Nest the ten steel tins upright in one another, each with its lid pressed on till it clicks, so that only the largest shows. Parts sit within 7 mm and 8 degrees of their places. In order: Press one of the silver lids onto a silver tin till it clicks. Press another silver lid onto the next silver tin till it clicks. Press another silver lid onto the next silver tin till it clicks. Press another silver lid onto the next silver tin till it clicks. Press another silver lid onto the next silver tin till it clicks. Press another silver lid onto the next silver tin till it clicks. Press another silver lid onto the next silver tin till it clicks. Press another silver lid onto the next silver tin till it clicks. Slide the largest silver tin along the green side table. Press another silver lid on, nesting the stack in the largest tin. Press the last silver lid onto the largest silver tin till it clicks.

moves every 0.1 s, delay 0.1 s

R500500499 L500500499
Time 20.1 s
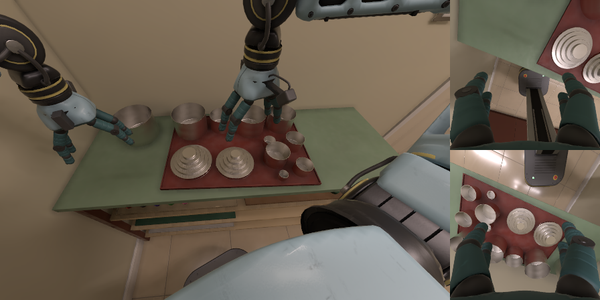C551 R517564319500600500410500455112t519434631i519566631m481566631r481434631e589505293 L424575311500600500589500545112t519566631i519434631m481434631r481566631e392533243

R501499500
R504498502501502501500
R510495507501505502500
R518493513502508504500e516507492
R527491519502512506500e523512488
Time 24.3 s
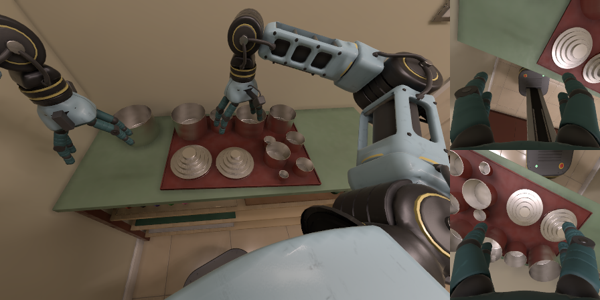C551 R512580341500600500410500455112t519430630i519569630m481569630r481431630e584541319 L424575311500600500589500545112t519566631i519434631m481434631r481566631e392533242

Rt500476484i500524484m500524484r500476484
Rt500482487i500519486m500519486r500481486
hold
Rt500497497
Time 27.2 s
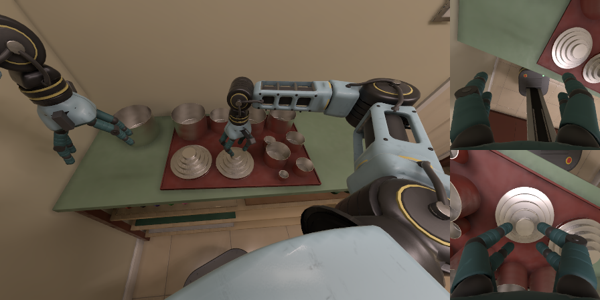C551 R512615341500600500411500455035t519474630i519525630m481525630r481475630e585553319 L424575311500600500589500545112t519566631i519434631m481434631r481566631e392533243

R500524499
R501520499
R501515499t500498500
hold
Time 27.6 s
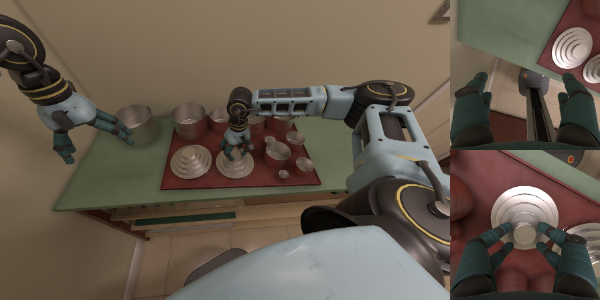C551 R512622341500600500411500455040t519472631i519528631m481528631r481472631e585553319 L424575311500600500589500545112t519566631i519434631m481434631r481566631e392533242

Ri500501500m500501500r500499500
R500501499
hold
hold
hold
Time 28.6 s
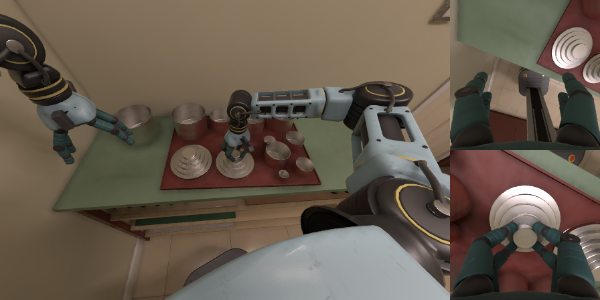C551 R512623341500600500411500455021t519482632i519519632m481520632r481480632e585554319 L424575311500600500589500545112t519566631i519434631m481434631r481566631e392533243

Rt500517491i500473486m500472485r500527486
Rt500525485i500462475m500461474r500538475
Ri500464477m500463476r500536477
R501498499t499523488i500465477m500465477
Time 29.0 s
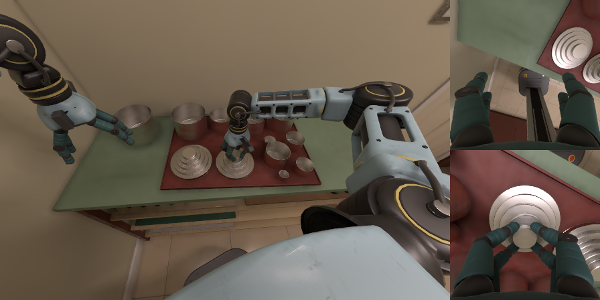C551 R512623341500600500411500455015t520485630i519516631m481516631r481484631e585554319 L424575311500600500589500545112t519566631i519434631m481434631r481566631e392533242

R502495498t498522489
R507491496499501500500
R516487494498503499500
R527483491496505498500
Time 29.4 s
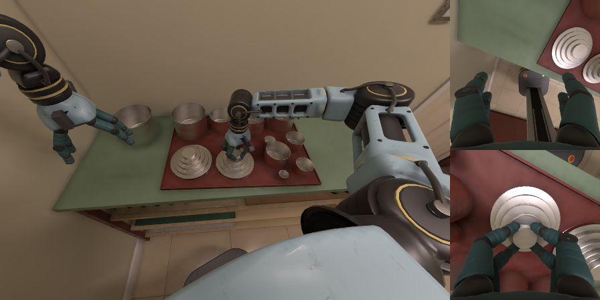C551 R513622340500600500410500456015t520485629i519516631m481516630r481484630e586554319 L424575311500600500589500545112t519566631i519434631m481434631r481566631e392533242

R540480487494508497500
R550479483492510496500
R558480480490511496500
R562481479489511496500
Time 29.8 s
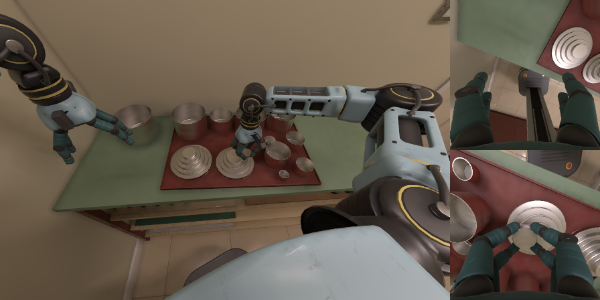C551 R526616336502600493407500464015t520485629i519516631m481516630r481484630e597552310 L424575311500600500589500545112t519566631i519434631m481434631r481566631e392533242

R564484478488512496500
R565490478488512496500
R564498478488512496500
R555510481490510497500
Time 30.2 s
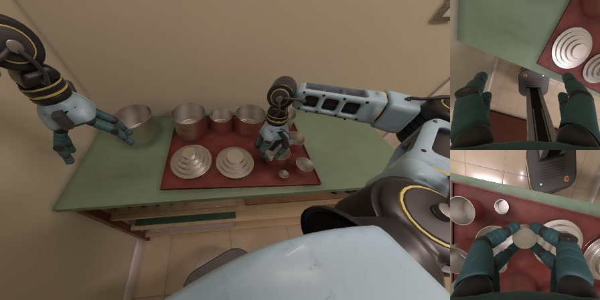C551 R546611330504598481403499476015t520485629i519516631m481516630r481484630e610552297 L424575311500600500589500545112t519566631i519434631m481434631r481566631e392533243

R537524487493507498500
R519531493
R507529496
R502521498
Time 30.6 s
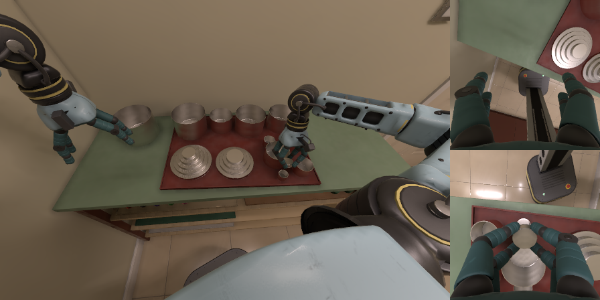C551 R558618326504596473401499484015t520485629i519516631m481516630r481484630e613553291 L424575311500600500589500545112t519566631i519434631m481434631r481566631e392533243

hold
hold
R500501498
Rt498521489i501465476m501465477r501534478
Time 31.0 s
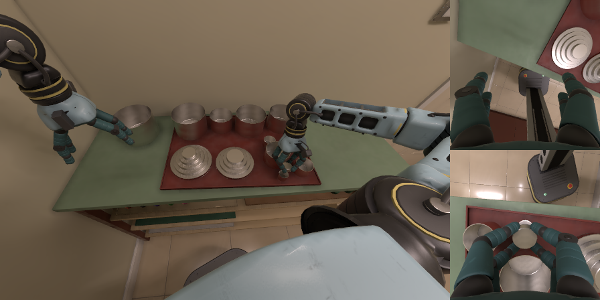C551 R558622326504596473401500484015t520485629i519516631m481516630r481484630e613553291 L424575311500600500589500545112t519566631i519434631m481434631r481566631e392533243

Ri501465476m501465477r501534478
R500500499i501465477m501465477r501535478
R499506499i501466478m501466478r501535478
R499513498499500499500i501466478m501466478r501535478
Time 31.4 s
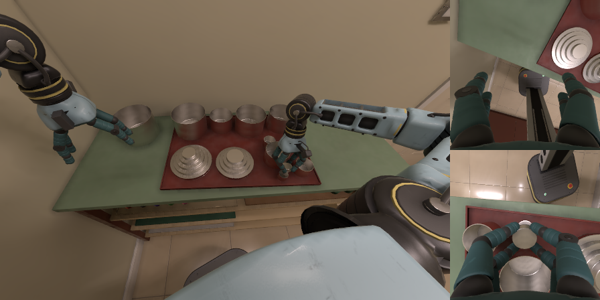C551 R558623326504596473401500484015t520484630i519515630m481515630r481483630e613553292 L424575311500600500589500545112t519566631i519434631m481434631r481566631e392533243

R499517498i502466478m502466478r502535478
R499517498i502466478m502466478r502535478
R500513498i502466478m502466478r502535478
R500509499i502466478m502466478r502535478
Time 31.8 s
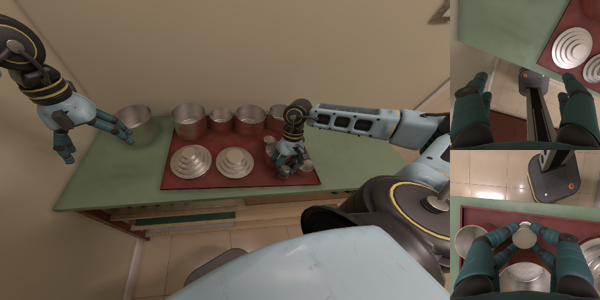C551 R558628325505596472401500484015t520484629i519515630m481515630r481483630e612554293 L424575311500600500589500545112t519566631i519434631m481434631r481566631e392533243

R500505498i502466478m502466478r502535478
R500502496i502466478m502466478r502535478
R500500495i502466478m502466478r502535478
R500500494501500501500i502466478m502466478r502535478
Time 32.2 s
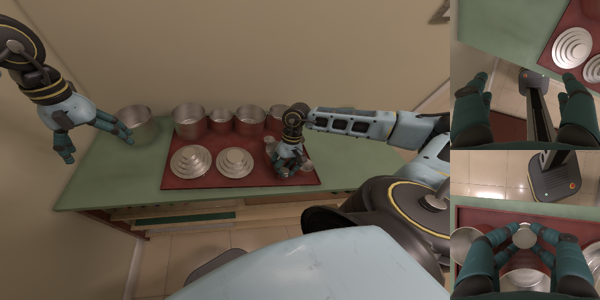C551 R558630325505596472401500484015t520484629i519515630m481515630r481483630e612554293 L424575311500600500589500545112t519566631i519434631m481434631r481566631e392533243

R501500493507500502500i502466478m502466478r502535478
R501501493515500503500i502466478m502466478r502535478
R501502492521500503500i502466478m502466478r502535478e515498467
R501502492523500503500i502466478m502466478r502535478e514498464
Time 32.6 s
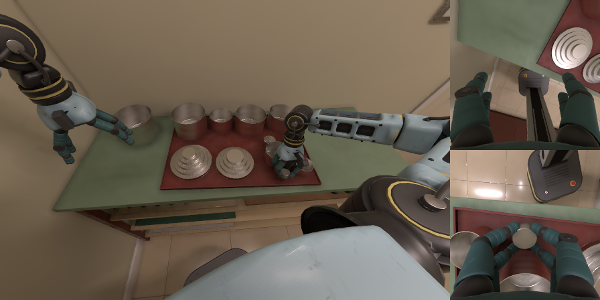C551 R559630323503598481401500484015t520484629i519515630m481515630r481483630e615553287 L424575311500600500589500545112t519566631i519434631m481434631r481566631e392533243

R500502494518500503500i502466478m502466478r502535478e510500472
R499503496i502466478m502466478r502535478
Rt498521490i502466478m502466478r502535478
Ri502466478m502466478r502535478
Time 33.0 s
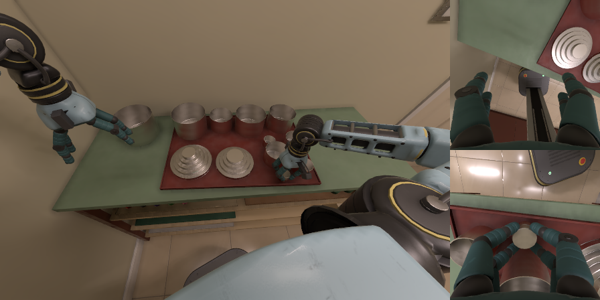C551 R559631323500600499401500484015t520484630i519515630m481515630r481483630e618553280 L424575311500600500589500545112t519566631i519434631m481434631r481566631e392533243

Ri502466478m502466478r502535478
Ri502466478m502466478r502535478
Ri502466478m502466478r502535478
Ri502466478m502466478r502535478
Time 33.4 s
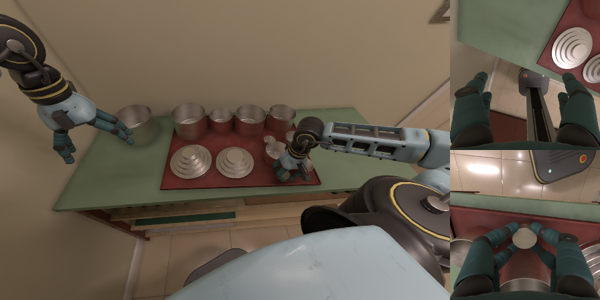C551 R559632323500600499401500484015t520484630i519515630m481515630r481483630e618553280 L424575311500600500589500545112t519566631i519434631m481434631r481566631e392533243

R500501499i503466478m503466478r503535478
R500506499i503466478m503466478r503535478
R500509499i503466478m503466478r503535478
R500510499i503466478m503466478r503535477
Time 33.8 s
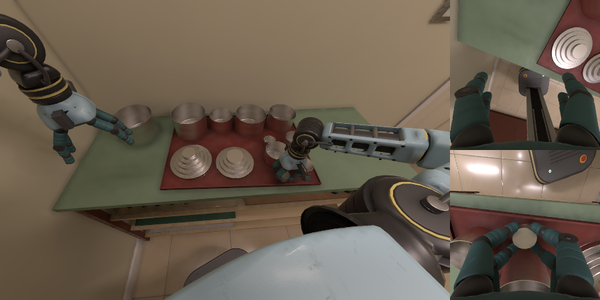C551 R559633323500600499401500484015t520484630i519515630m481515630r481483630e618553281 L424575311500600500589500545112t519566631i519434631m481434631r481566631e392533243

R500511499i503466478m503466478r503535477
R500512499i503466478m503466478r503535477
Rt499523488r500535479
R501511499
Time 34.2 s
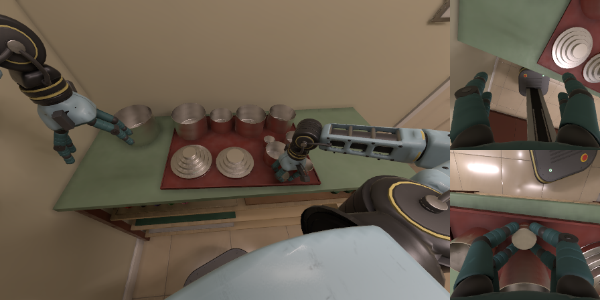C551 R559634323500600500401500484014t520484630i519514629m481514629r481483630e618553282 L424575312500600500589500545112t519566631i519434631m481434631r481566631e392533244

R501509500
R501504499
R501500499
R501498499
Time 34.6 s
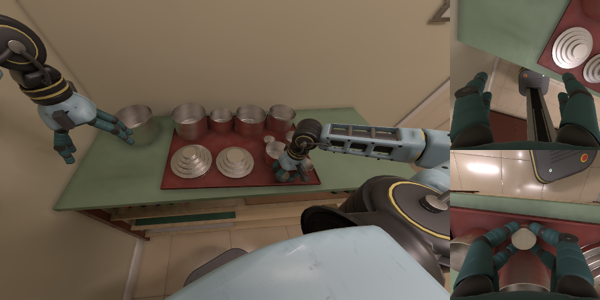C551 R559633323500600500401500484014t521484629i519514629m481514629r481483630e618553282 L424575312500600500589500545112t519566631i519434631m481434631r481566631e392533244

R501495499
R501492499
R500486499
R500478498
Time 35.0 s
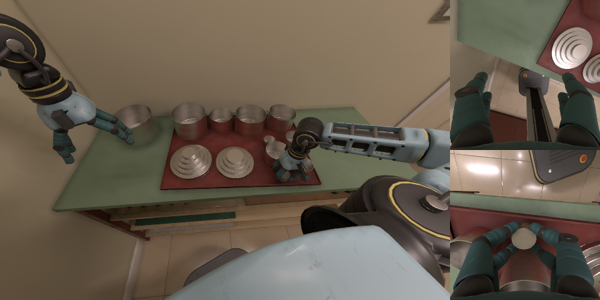C551 R559632322500600499401500484014t521484629i519515629m481514629r481482630e617553280 L424575311500600500589500545112t519566631i519434631m481434631r481566631e392533243

R499468499
R500457499
R499449503
R498446512
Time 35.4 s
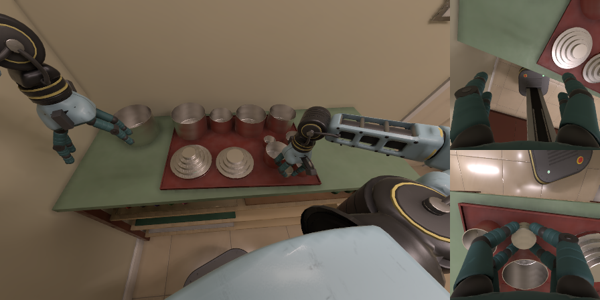C551 R559619323500600500401500484014t521484629i519515629m481514629r481482630e619552277 L424575311500600500589500545112t519566631i519434631m481434631r481566631e392533243

R496450526
R493460540
R491471552
R490482559
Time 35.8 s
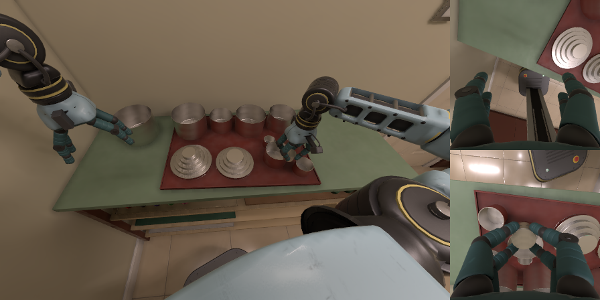C551 R557606334500600499401500484014t521484629i519515629m481514629r481482630e616552285 L424575311500600500589500545112t519566631i519434631m481434631r481566631e392533243

R489490561
R489498562
R489507560e471499542
R490518557e470499538 Le501499501
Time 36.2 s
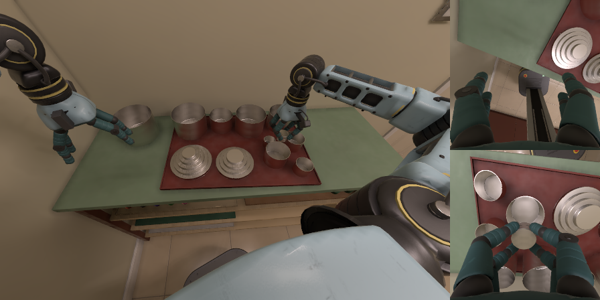C551 R554604354500600498401500484014t521484629i519515629m481514629r481482630e608552299 L424575311500600500589500545112t519566631i519434631m481434631r481566631e392533243

R492527547
R495534530
R498534514
R500530504502500500500
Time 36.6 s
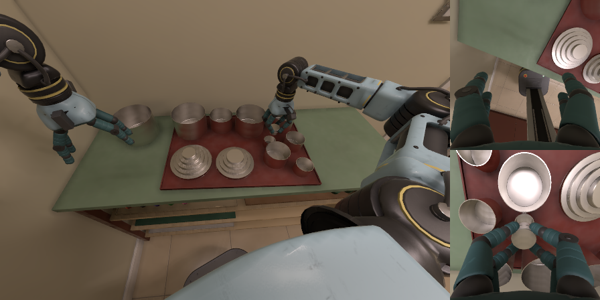C551 R552614365500600498401500484014t521484629i519515629m481514629r481482630e601552307 L424575311500600500589500545112t519566631i519434631m481434631r481566631e392532242

R500520500
R500511499
hold
hold
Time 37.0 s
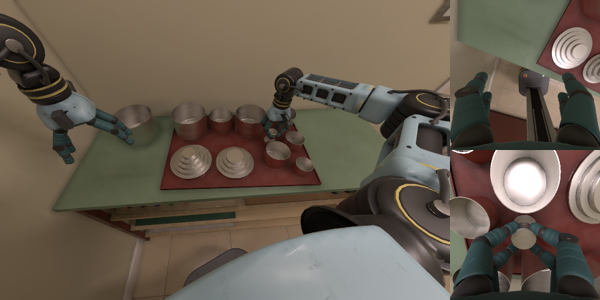C551 R552619366500600499401500484014t521484629i519515629m481514629r481482630e600553307 L424575311500600500589500545112t519566631i519434631m481434631r481566631e392532242

R500500498
hold
R500501498
R499511499
R499522499
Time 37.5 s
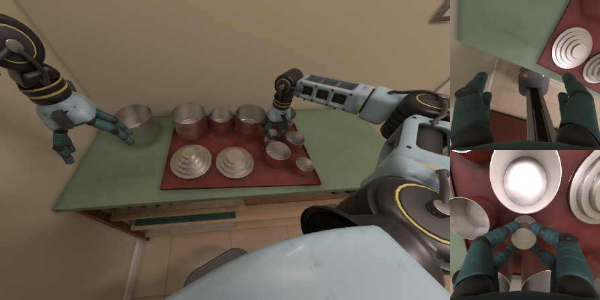C551 R552620366500600500401500484014t521484629i519515629m481514629r481482630e601554307 L424575311500600500589500545112t519566631i519434631m481434631r481566631e392532242

R498525499
R499519499
R499511498
R500504498
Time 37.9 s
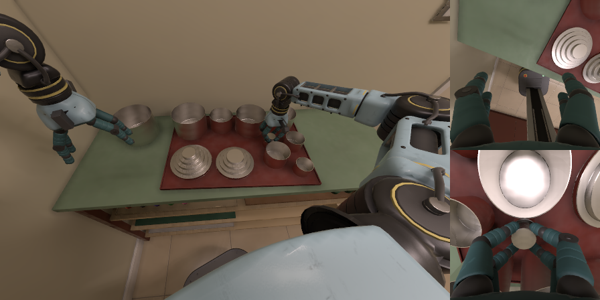C551 R552627366500600499401500484014t521484629i519515629m481514629r481482630e600555308 L424575311500600500589500545112t519566631i519434631m481434631r481566631e392532242

hold
hold
Rt499519492i500473485m500473485r500530484
Rt499507498i500489496m500489496r500512496
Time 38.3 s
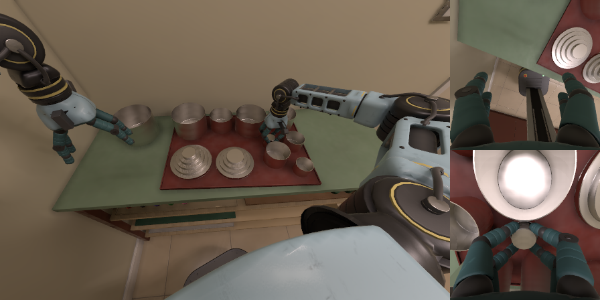C551 R552627366500600500401500484014t521484629i519515629m481514629r481482630e600555308 L424575311500600500589500545112t519566631i519434631m481434631r481566631e392532242

Rt500499500i500501500m500501500r500499500
Rt500497500i500502500m500503500r500497500
Rt500495500i500504500m500504500r500495500
Rt499493500i500507500m500508500r500494500
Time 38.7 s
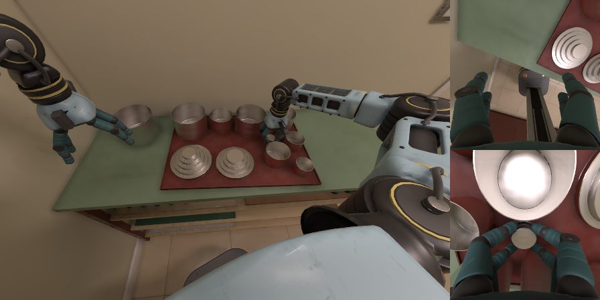C551 R552627366500600500401500484022t521481630i519518630m481518630r481479630e600555308 L424575311500600500589500545112t519566631i519434631m481434631r481566631e392532242

Rt498492501i500508501m500509501r500494501
Rt498496501r500497501
Ri500503501m500503501
hold
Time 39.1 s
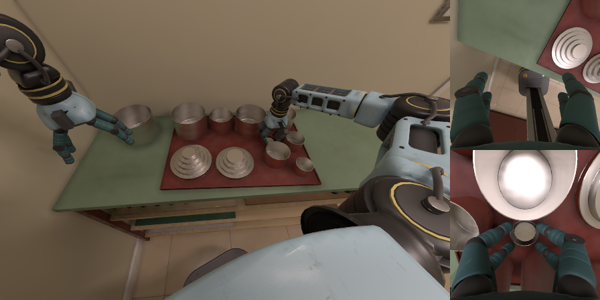C551 R552627366500600500401500484035t519474631i519526631m481526631r481474631e600555308 L424575311500600500589500545112t519566631i519434631m481434631r481566631e392532242

hold
R499489499t500489501i500511500m500511500r500489500
R499478499t500488501i500512500m500512500
R497463498i500510500m500510500r500490500
R493454497
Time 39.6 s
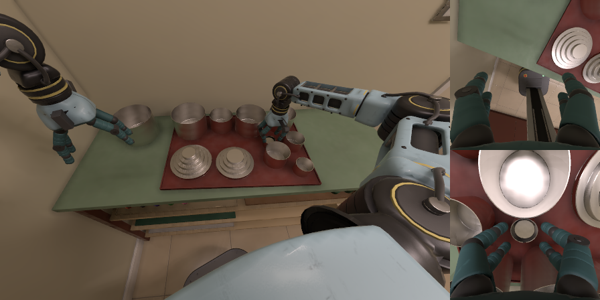C551 R552622366500600500401500484056t519464632i519536631m481536631r481465631e600554308 L424575311500600500589500545112t519566631i519434631m481434631r481566631e392532242

R476456492500498500500
R458464487500496500500
R443476483500494500500e477492520 Le501500502
R435483481500493500500
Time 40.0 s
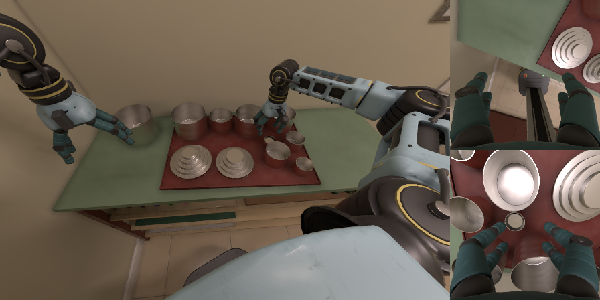C551 R541610363500600500402500480058t519462632i519537631m481537631r481463631e597552311 L424575311500600500589500545112t519566631i519434631m481434631r481566631e392532243

R433488479500493500500
R432491479500493500500
R432493479500493500500
R431496479500493500500
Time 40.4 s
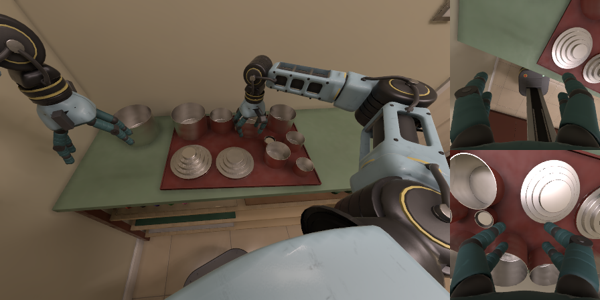C551 R520607357500600500404500473059t519462632i519537631m481537631r481463631e586550318 L424575311500600500589500545112t519566631i519434631m481434631r481566631e392532242

R431497479500493501500
R431499479500493501500
R431500479500493501500e446498515
R432502479500493501500
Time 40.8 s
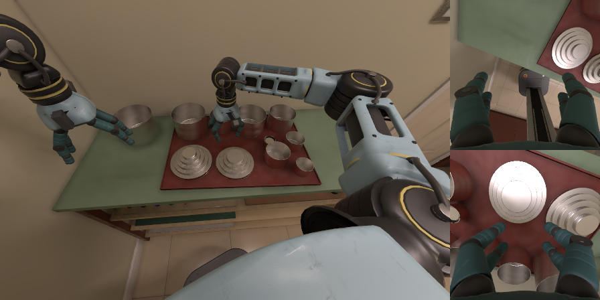C551 R498607351500600500406500465059t519462632i519537631m481537631r481463631e570550325 L424575311500600500589500545112t519566631i519434631m481434631r481566631e392532242

R432504479500493501500
R433506480501493501500
R440509482501494501500
R450511485501495501500
